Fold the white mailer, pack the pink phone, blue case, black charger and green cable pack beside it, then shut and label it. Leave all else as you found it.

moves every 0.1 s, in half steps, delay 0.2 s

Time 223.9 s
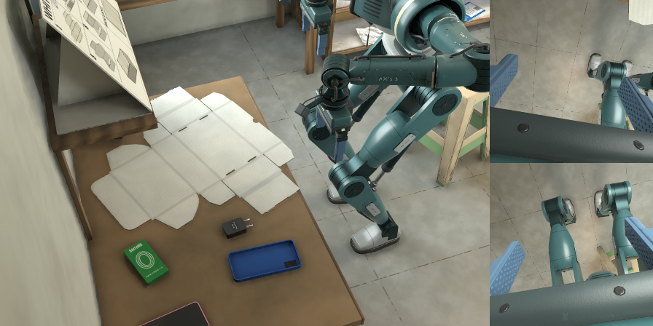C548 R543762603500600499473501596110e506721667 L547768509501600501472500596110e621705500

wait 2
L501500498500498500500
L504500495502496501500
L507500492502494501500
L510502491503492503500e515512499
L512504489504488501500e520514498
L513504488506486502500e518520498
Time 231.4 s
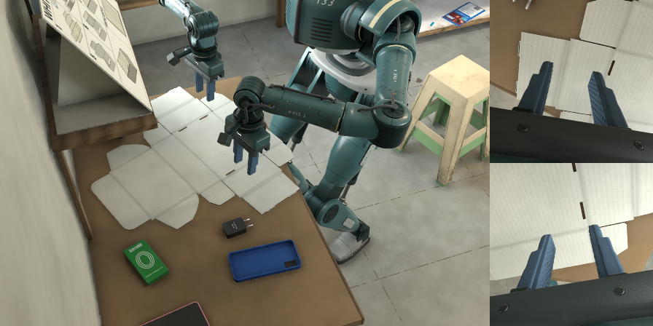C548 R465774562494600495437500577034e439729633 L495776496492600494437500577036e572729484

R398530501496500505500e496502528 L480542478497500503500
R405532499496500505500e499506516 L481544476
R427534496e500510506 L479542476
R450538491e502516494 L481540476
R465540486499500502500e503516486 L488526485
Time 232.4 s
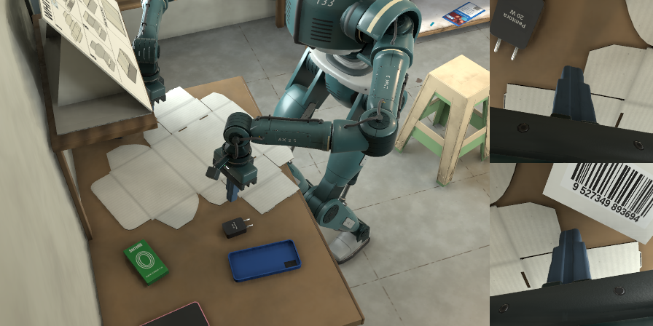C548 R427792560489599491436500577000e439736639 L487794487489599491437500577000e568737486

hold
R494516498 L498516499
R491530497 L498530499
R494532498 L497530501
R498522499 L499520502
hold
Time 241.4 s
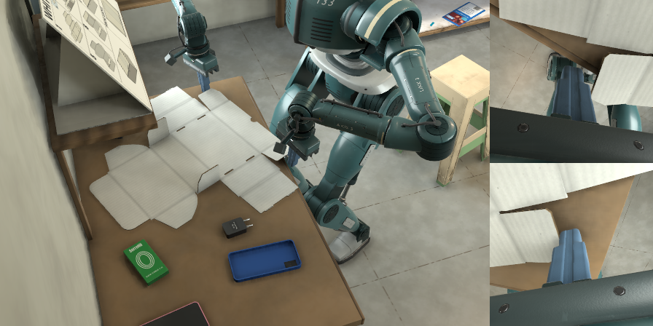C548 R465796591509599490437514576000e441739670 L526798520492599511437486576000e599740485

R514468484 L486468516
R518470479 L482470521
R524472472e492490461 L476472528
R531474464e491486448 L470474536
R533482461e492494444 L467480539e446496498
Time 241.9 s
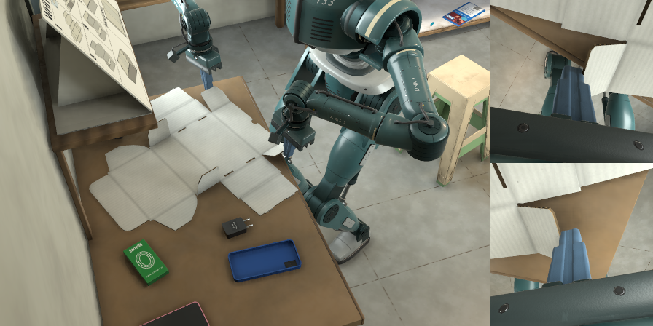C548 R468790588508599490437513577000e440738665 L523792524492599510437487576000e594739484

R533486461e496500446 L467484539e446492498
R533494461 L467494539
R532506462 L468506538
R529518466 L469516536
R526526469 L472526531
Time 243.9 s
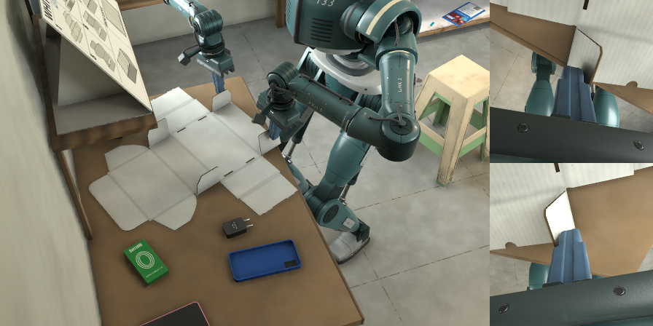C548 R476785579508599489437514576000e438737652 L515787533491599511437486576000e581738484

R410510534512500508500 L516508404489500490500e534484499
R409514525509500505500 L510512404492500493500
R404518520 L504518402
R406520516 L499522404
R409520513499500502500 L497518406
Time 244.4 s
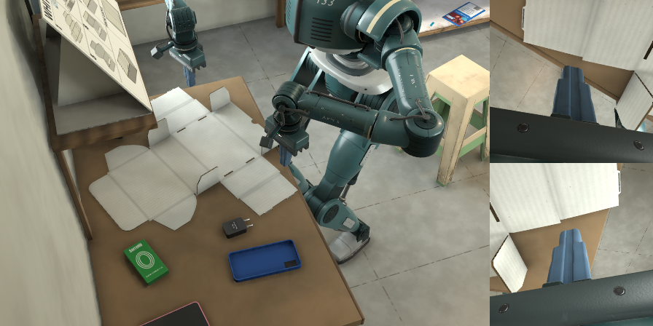C548 R453787589501600500436501577000e439734663 L521788508500600501437499577000e592735483

R425516510 L497516423
R444512508 L498512444
R469506504 L500506470
hold
R500500500
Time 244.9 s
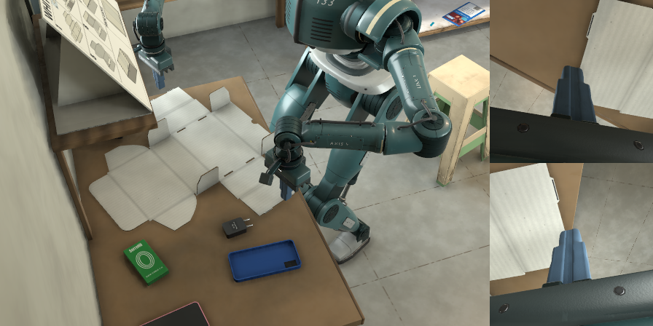C548 R431791592500600500436500577000e440735667 L520793486500600501437500577000e595736483

L500500500
hold
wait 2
R502500501
hold
hold
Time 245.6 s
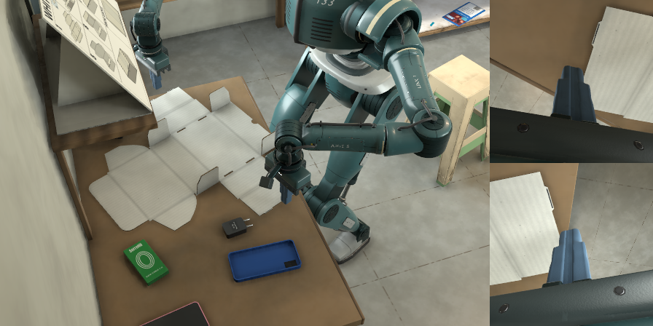C548 R430792593500600500436500577000e440735667 L520793485500600500437500577000e595736484

hold
R498520495 L492520497
R494536492500502500500 L487536495
R496534494 L489532496
R499518497 L496516501
R506506494 L495506507
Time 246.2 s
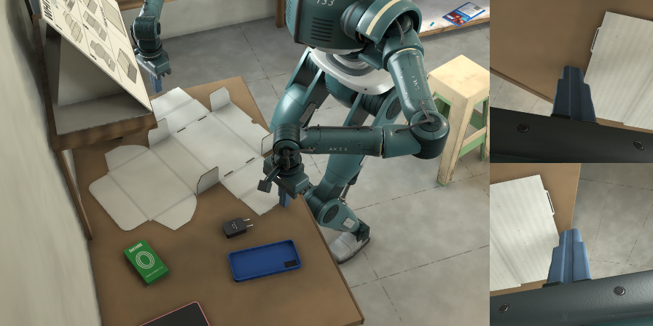C548 R429796592500600500437500577000e440736666 L519797485500600500436500577000e594737484

R508498490 L492500510
R507488492 L492492510
R504480495 L495480507
R506472494 L494470506
R508466490 L492464510
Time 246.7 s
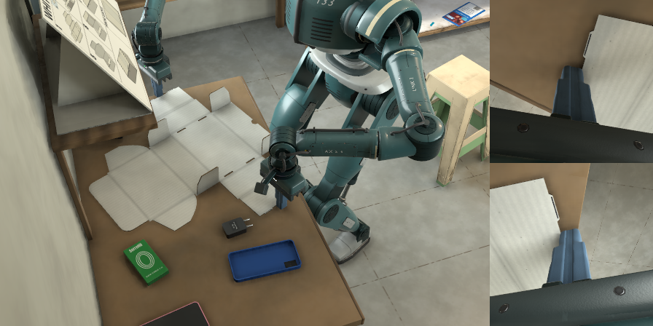C548 R430797590500600500437500578000e440737665 L518799486501600500436500577000e592738484

R512458485e495480490 L488460515e492482497
R515454480 L485456520
R522456474 L478456526
R522466474 L478464526
R507496492 L494496506
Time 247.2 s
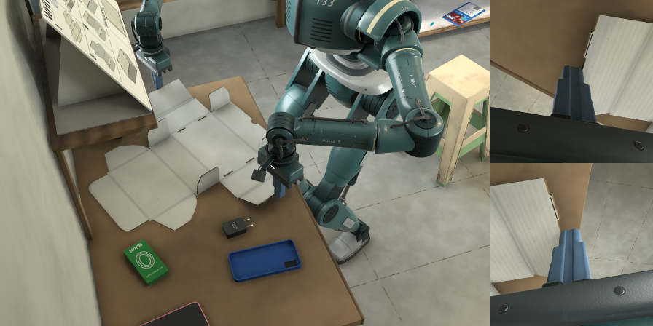C548 R432787588499600501437499578000e439733663 L516789488501600499436501577000e590734483

R486524516 L514526484
R475534529 L525534471
R478526526498498499540 L526526473500502500540
R506500496500490500540 L521500507499508502540
R535478459498476499540 L511480548500518500540
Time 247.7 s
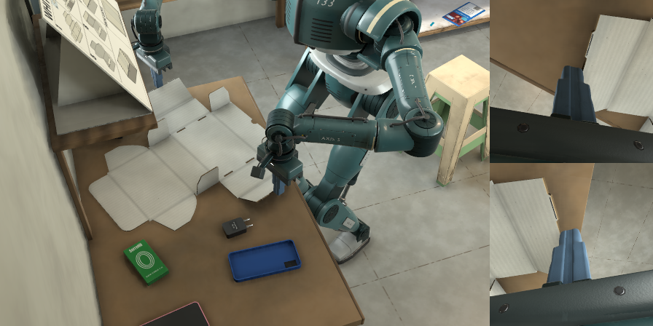C548 R431787589500600500437500578000e439734664 L517789487500600500437500577000e591735483

R544476446497454501540 L502482560500534500540
R538488452496436501540e495494460 L499496557500550500540
R537496456496426501540e496492463 L498504554500562500540
R536498457496424501540 L496508554501566498540
R533498459496426499535 L496508554499566497540
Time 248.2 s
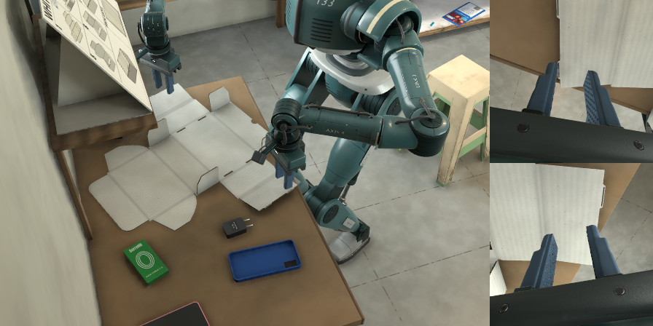C548 R438785581500600498416501553038e438733657 L519788497500600500458500591034e593734483

R533498459494426498500 L496506554500568500540e477498500
R535498459494426500500 L497508552500568500533e477498500
R537498456494424500500 L497508552500566500500e477504500
R544500446494424500500 L497506552500566500500e474506502
R552502436492432497500 L496506554500568500500e470504502
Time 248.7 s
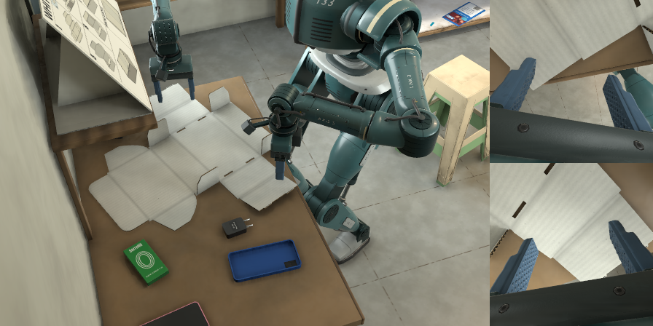C548 R447784569502600494401502485082e438733647 L519789511500600500520500598079e588735483

R563508422489452496500 L496508554500568500500e465502503
R570512414487474494500 L496508549501562498500
R573514411488490492500 L498502529500538500500
R573516411488496492500e528516427 L500500511500514500500
R562520426490500492500e525512439
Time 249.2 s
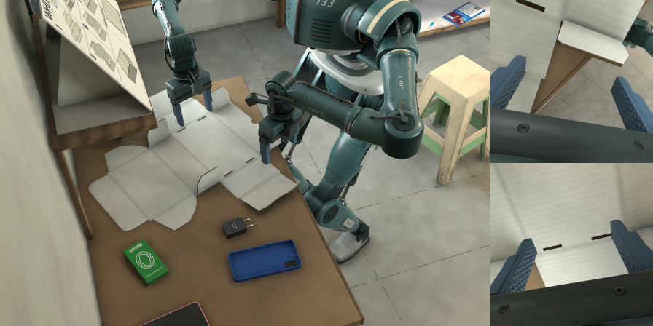C548 R463786551509599489422500438082e440736630 L518791525500600500574500568094e580736483

R547526444492502493500
R530534464
R518538479
R508536490
R501530498
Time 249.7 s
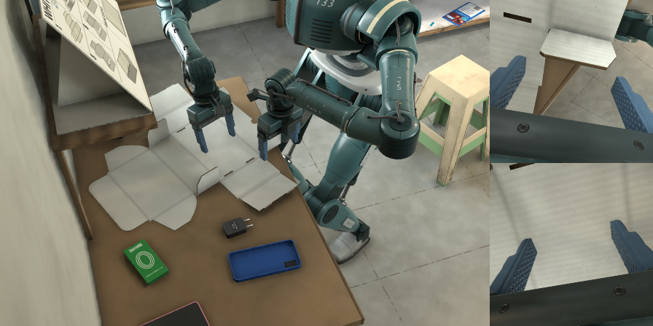C548 R477792533515597482423500437082e447741615 L518791527500600500578500563094e579736484

R500524500
R499530502
R499532502
hold
hold
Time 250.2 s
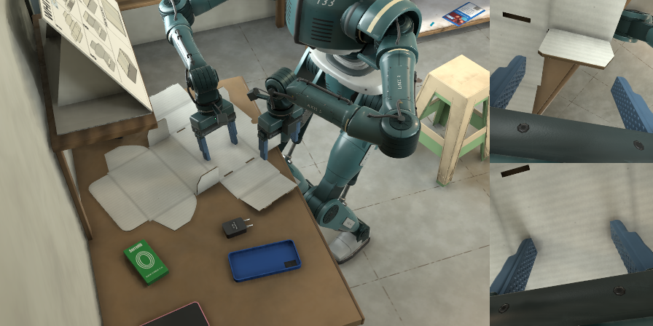C548 R478797531515597480422499437082e448743614 L518791527500600500578500563094e579736484

hold
hold
L497502497
hold
L497502497
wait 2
L482502521500500500496
L467502541500500500494
L462500529
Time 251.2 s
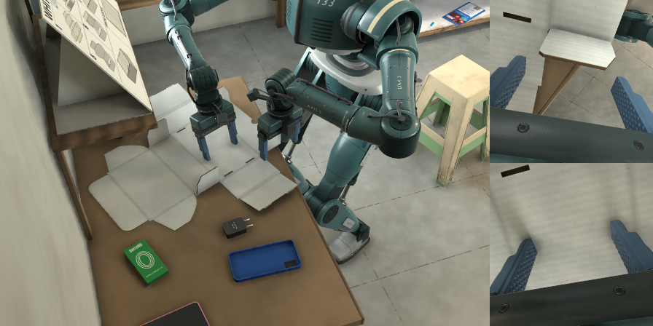C548 R478797531515597480422499437082e448744614 L518791527500600500578500563094e579736484

L468500501
L475498487
L481496487502500501494
L485490488
L484484486499498502500
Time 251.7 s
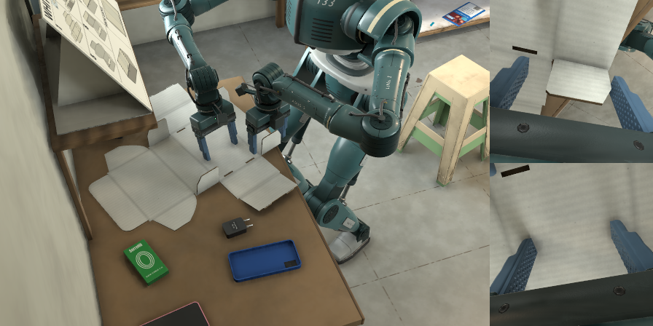C548 R478797531515597481422499437082e448744614 L510791532500600500578500563089e569737485

L481480483
L476478479
R503532503 L472480476
L469482474
L467486472
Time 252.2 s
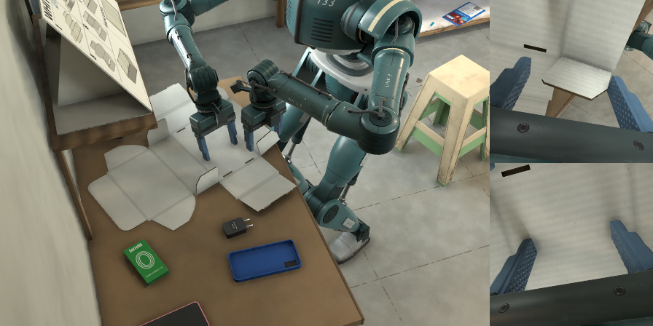C548 R478797531515597480422499437082e448744613 L507786530501600501577498563084e567735486

L464490469
L462496468
L462502468497500503500
L464508469
L466514469
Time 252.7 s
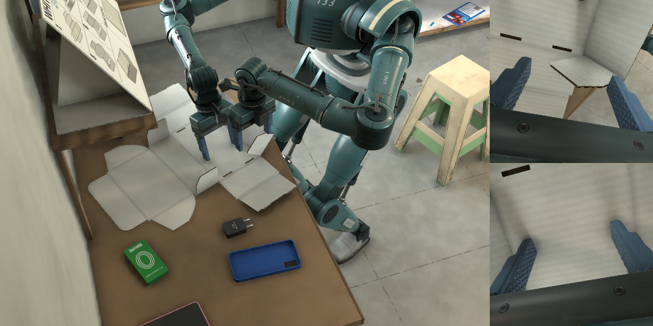C548 R478797531515597480422499437082e448744613 L500781524501600501577498563084e564733486

L470518470
L478522473
L482524479
R503526503502498501460 L485524482
R502488507503498499460 L491522488
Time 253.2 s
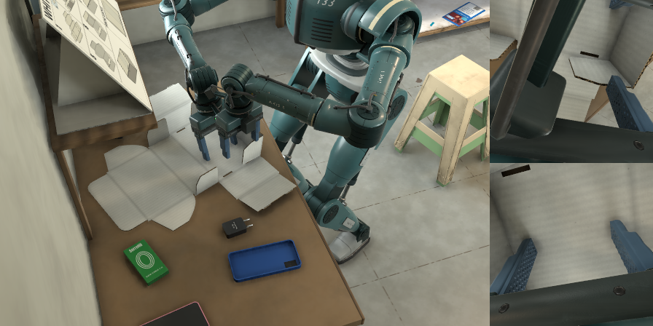C548 R478797531515597480422499437082e448744613 L492781518501600501577499564082e560733488

R500446511503498499460
R505408510500500500460
R512406513500500500467e490446503
R519430513500500500500e496462501
R526456511e497474501
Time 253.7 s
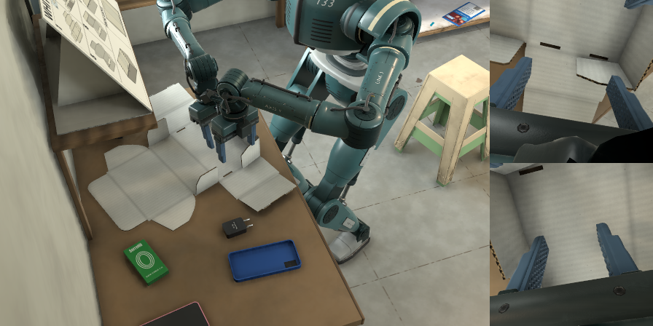C548 R479786533515597481422500437050e447739614 L490782516501600502577498564083e559733488

R538480511e502488494
R549492513
R555500513
R551506511
R532506507
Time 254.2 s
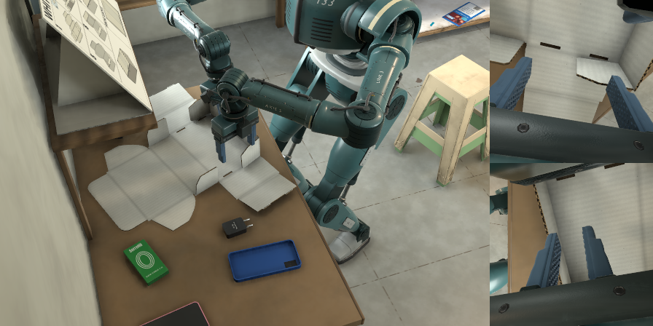C548 R488775537515597481422500437026e446732613 L490782516501600501577498564083e559733488

hold
hold
hold
hold
hold
R498504499
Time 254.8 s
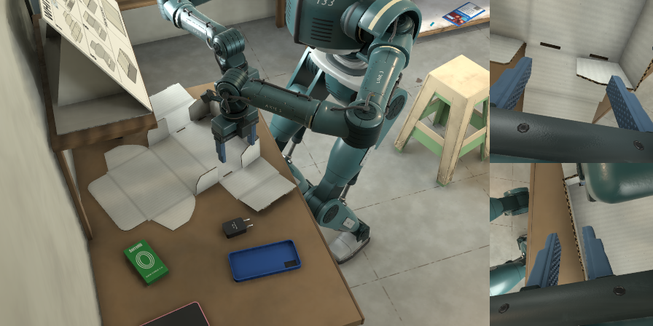C548 R495775538515597481422500437026e447733612 L490782516501600501577498564083e559733488

hold
R499502497
R499502497
hold
R501506498
R505524493
R510546489500502500488
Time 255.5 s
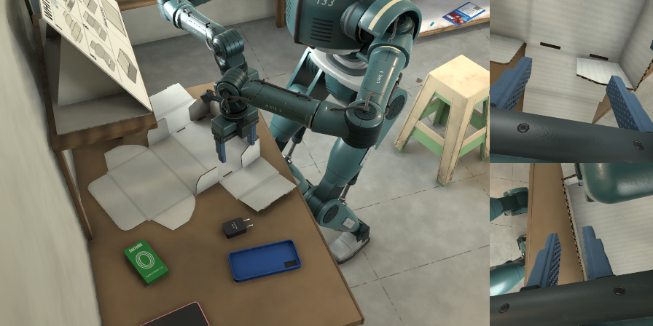C548 R495776538515597481422500437026e447733612 L490782516501600501577498564083e559733488

R511562487
R512570485
R511568487
R508556488500500500487
R505534491
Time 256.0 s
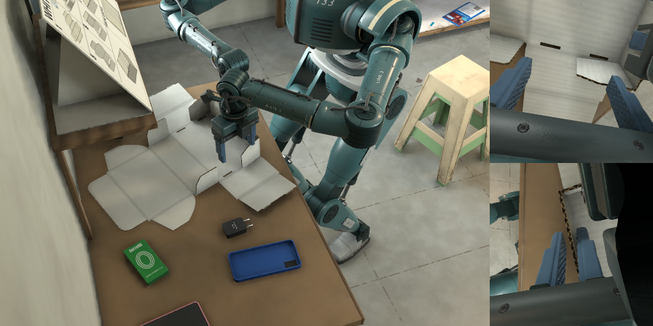C548 R498790535515597481422500437014e449740610 L490782516501600501577498564083e559733488

R505518498
hold
R503518499
R503528499
R503538499 L498514493
R503542499 L500500487
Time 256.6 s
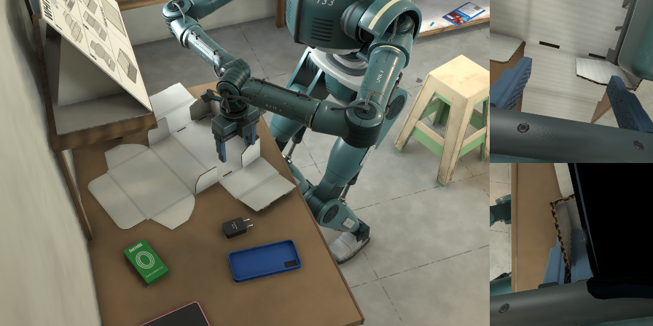C548 R498794534515597481422500438003e451743609 L491782516501600501577498563083e559733488

L503486478497502503500
L513488462
L519500452499502502512e534492488
Re503506499 L503520450
L476534454
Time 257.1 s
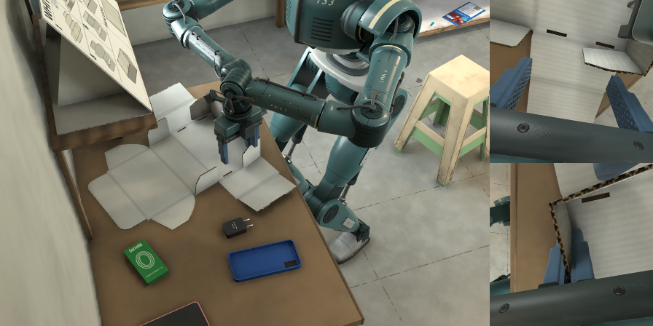C548 R498795534515597480422499438003e451744609 L493780511500600500578500563082e562732487

L448546448
L431550442
L433538449
L447522463
L469510479
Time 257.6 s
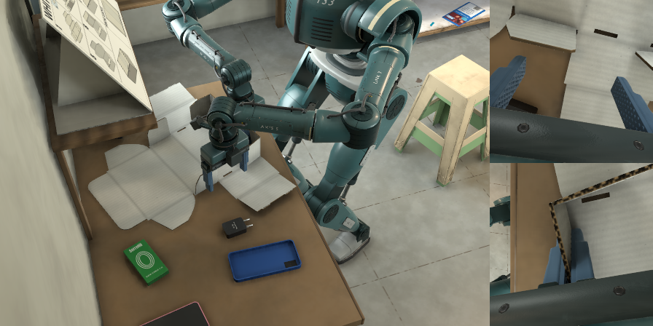C548 R498795534515597480422499438003e451743609 L482790498500600500578500562094e558734489

hold
hold
hold
hold
hold
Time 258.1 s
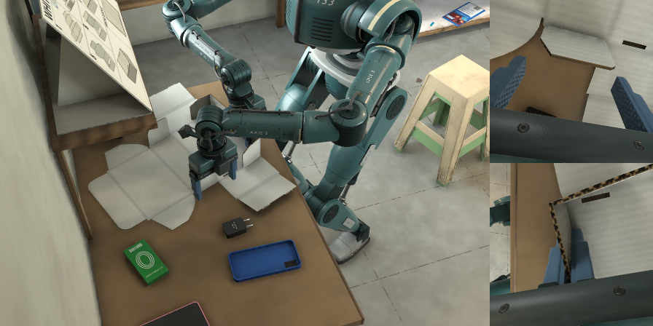C548 R498795534515597480422499438003e451743609 L477791494500600500578500562094e552735492

hold
L498506495
hold
L499504497
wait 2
L479504518501500498496
L463506538501502498494
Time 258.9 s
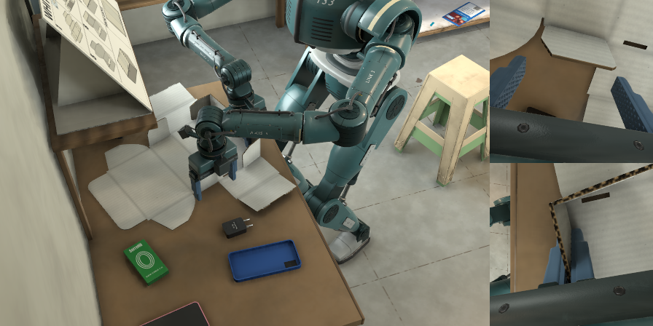C548 R498795534515597480422499438003e451743609 L477791494500600500578500562094e552735492

L478506539500502500500
L503504527
L514500515e513496492
L511498510502500501494e509492493
L512494508
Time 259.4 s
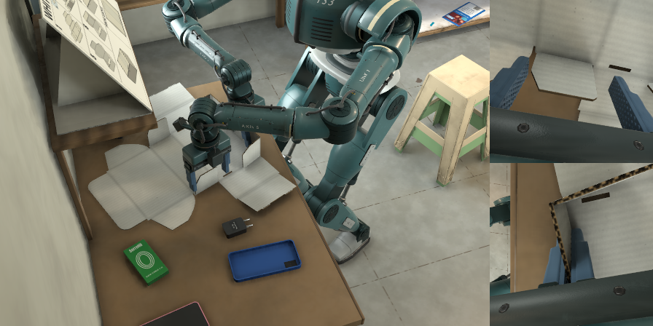C548 R498795534515597480422499438003e451743609 L474791502500600499579500562088e548736494

L516490510
L518484515
L521484518
L527488520
L528490523
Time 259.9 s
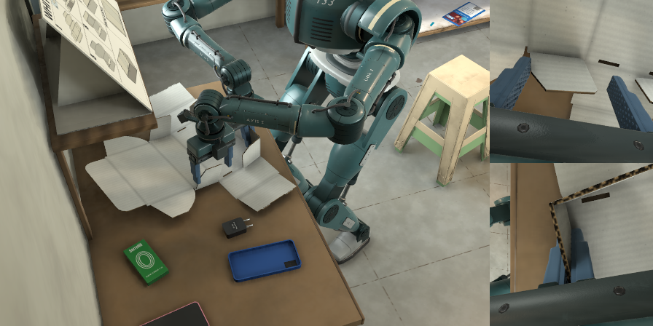C548 R498795534515597480422499438003e451743609 L476787504497600499578503562085e551734492

L531494526
L534496524
L536502525
L536506525
L535512527
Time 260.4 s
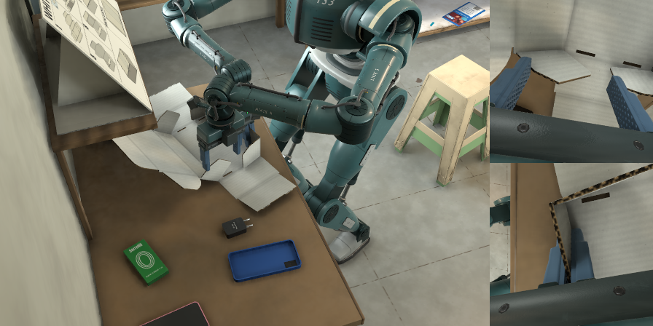C548 R498795534515597480422499438003e451743609 L482781509497600498578503562084e555732490

L532516524505500493493
L528522518
L522526510504500495484
L516530503
R500532500504498499519 L510530501
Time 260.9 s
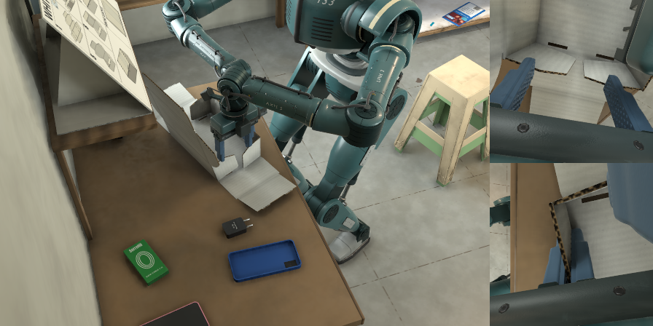C548 R498795534515597479422499438003e451743609 L490781515498600498578503562076e560732488

R496518501502500501500 L509530499
R490484499
R472444514499502502500
R464410536
R458408547500504500500
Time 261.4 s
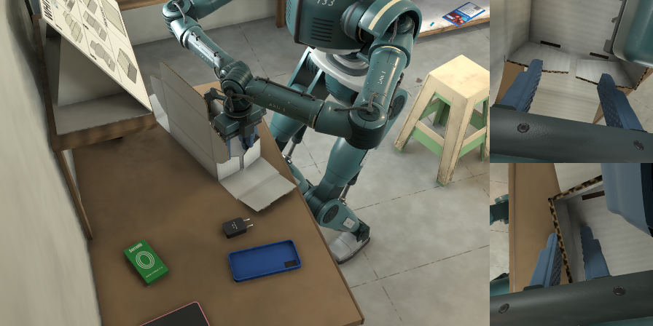C548 R498796534515597481422500438022e450743609 L491782516498600500578501562061e561733487

R456422548503508499478
R451444551506516500500
R441462554509526499500
R427480564511540500500e474478574
R413494573515552499500 Le502504501
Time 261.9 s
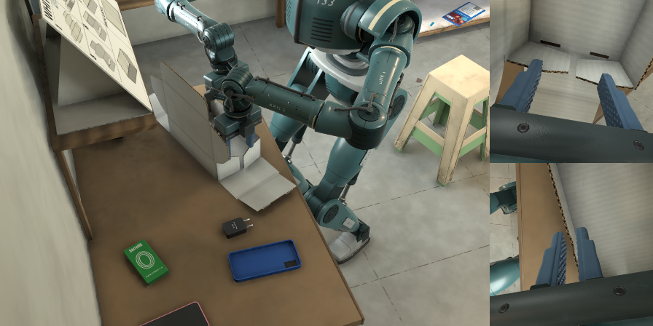C548 R487774547513597481417500444009e443733621 L491782516499600500578501562061e561733487

R407500580517558500500e483488585
R407502578515558499500
R408510576515562499500
R409516572515564501500
R413534567515568501500
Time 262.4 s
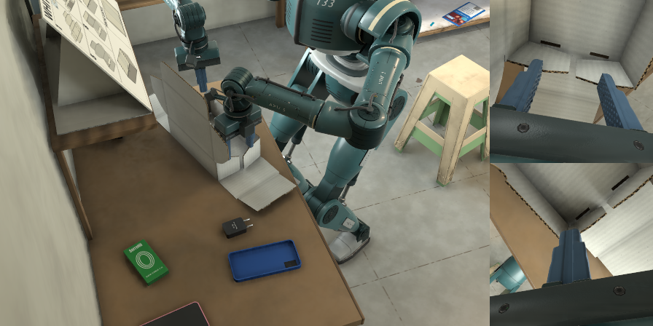C548 R464772567507599488401506488000e438729644 L491782516499600500578501562061e561733487

R418544560512572502500
R419554556509574503500
R423558551509574503500e508512543
R434550543508564503500e507504534
R451536532506546502500e505506521
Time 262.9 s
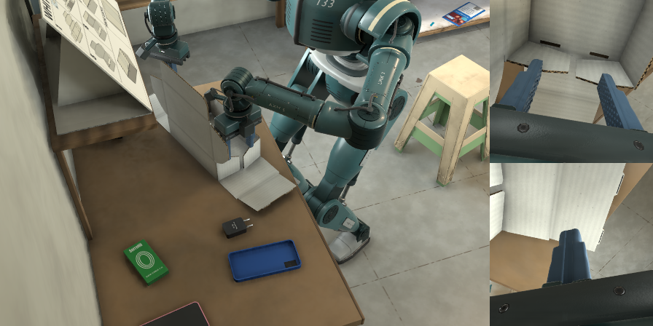C548 R441781585502600496414504551000e439732662 L491782516499600500578501562061e561733487

R473520516504526501500e502504511
R490506503e501500504
hold
hold
R499522496500498500500
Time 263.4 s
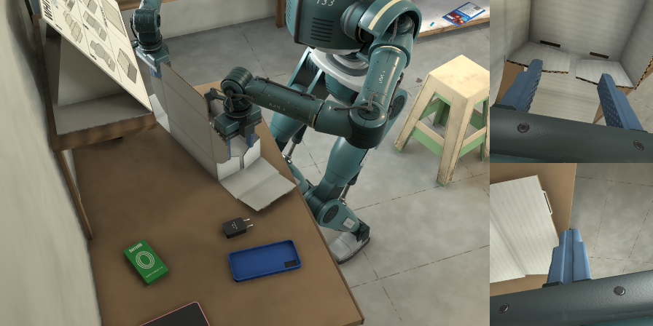C548 R430789593500600500439500579000e440733667 L491782516499600500578501562061e561732487

R498540493500496500500
R498542493
R500532494
R505516491497500497500
R508502488490500492500
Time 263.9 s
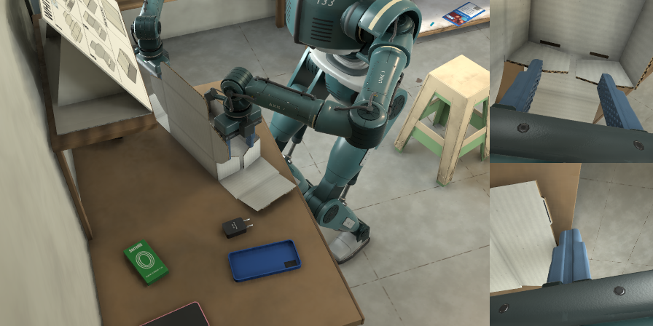C548 R430795592500600500437500578000e440736666 L491782516499600500578501562061e561732487

R508486488484500486500
R509474486477500481500
R512466483471500475500
R516462478466500471500
R519462475466500471500
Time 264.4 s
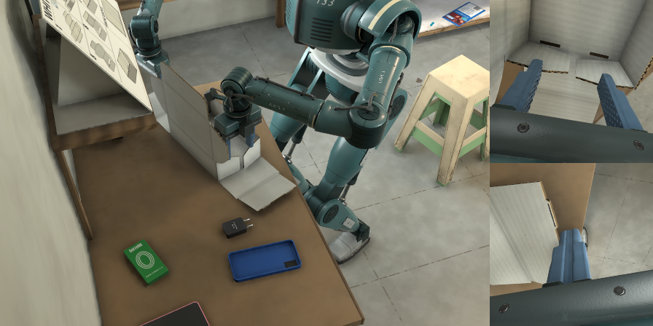C548 R432794589509599488438515577000e441737669 L491782516499600500578501562061e561732487

R521464469467500474515
R524472466474500478500
R527480465486500487528
R532480458494500494500
R537478454498500499524e488492466
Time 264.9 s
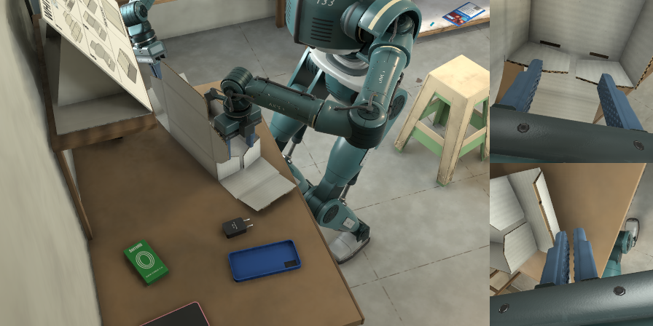C548 R437784583532586460446551567012e443738676 L491782516499600500578501562061e561732487

R535480455505500504500
R531484460508500507521 L504530501
R530490462507500505500
R531492460
R537498454
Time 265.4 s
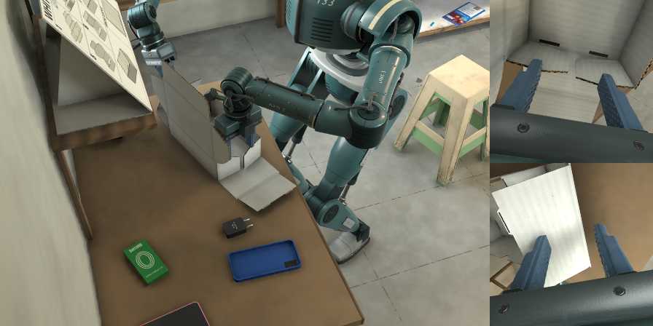C548 R446778572532586460446551567053e440737667 L492782516499600500578501562062e561732487

R541504449500500500494
R539510448
R535514455502500501492
R520522473510500508500
R505530491518500515495e498488463
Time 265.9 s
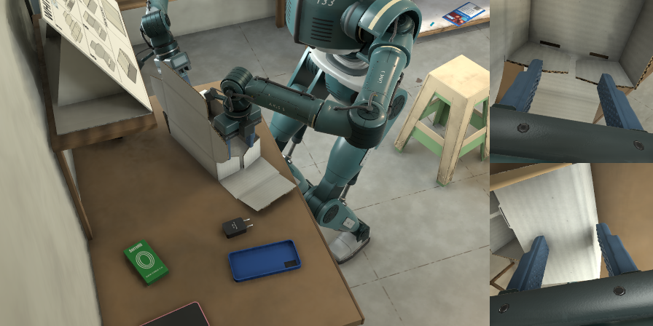C548 R456777559531587461446550568054e438738655 L491782516499600500578501562061e561732487

R498530499521500518500e499482461
R496528501525498519492
R495522502527498520500
R495522502526500522495
R494526504529500525500
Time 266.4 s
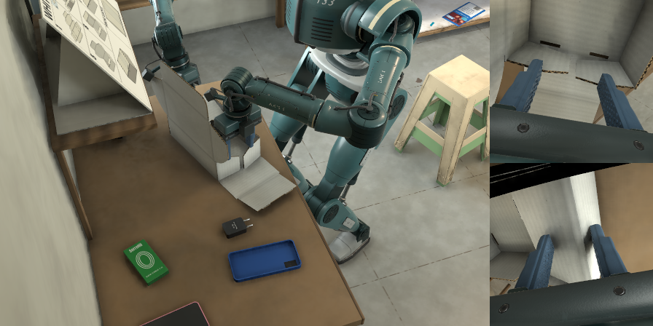C548 R459783557519595475440532574039e438735644 L491782516499600499578501562061e561732487

R494532504533500526503
R492536504533500526500
R492534504528500523508
R494528504523500519500
R494518504518500515490
